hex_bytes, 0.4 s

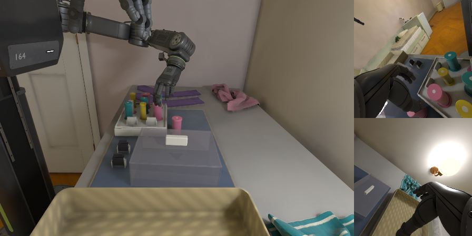R -91 9 285, 0 100 0, 99 0 -13, 81, tips 13 -10 103, 18 89 104, 3 90 105, -11 90 102, -24 88 86. L -38 239 628, -5 100 -3, 42 4 91, 49, tips 13 -9 104, 20 -70 105, 6 -70 105, -8 -34 55, -18 -32 50. Base. Camera 1143, 2 43 90, 100 -5 0

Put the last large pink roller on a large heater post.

7FC80180180080080000080080080080080080080080080080080080080080080065F82294E7E57CC7B166680080080080180E80080080080080080080D800800800800800800
